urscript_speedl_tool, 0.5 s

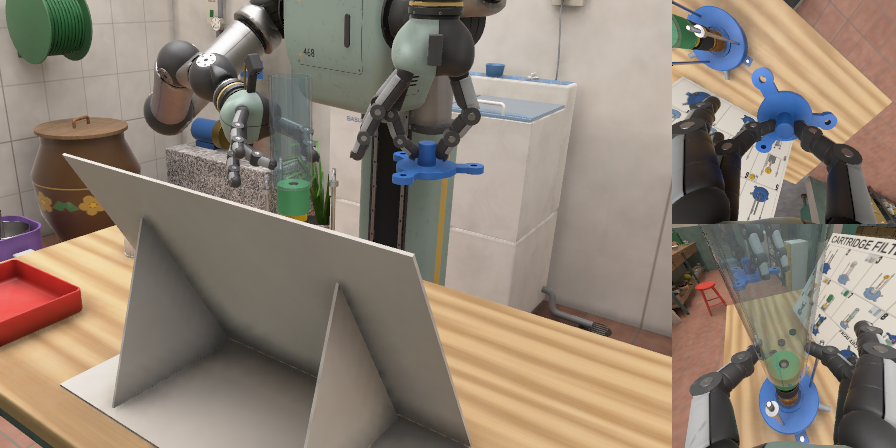R -61 228 861, 56 35 -75, -80 0 -60, 51, tips 0 -36 144, 23 83 143, 0 33 146, -23 82 143. L 112 180 741, 1 100 1, 99 -1 -11, 15, tips 0 18 144, 23 -77 145, 0 -15 146, -23 -81 144. Camera 438, 1 35 94, 100 -2 0

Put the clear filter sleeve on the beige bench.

speedl(in_tool([-0.032, 0.102, -0.090, -0.47, 0.00, 0.17]), a=5) # right
rq_move(182) # right
set_thumb([0.000, 0.000, 0.000]) # right
set_index([0.000, -0.012, 0.007]) # right
set_middle([0.000, 0.000, 0.000]) # right
set_ring([0.000, 0.000, 0.000]) # right
speedl(in_tool([0.000, 0.000, 0.000, 0.00, 0.00, 0.00]), a=5) # left
rq_move(254) # left
set_thumb([0.000, 0.000, 0.000]) # left
set_index([0.000, 0.000, 0.000]) # left
set_middle([0.000, 0.000, 0.000]) # left
set_ring([0.000, 0.000, 0.000]) # left
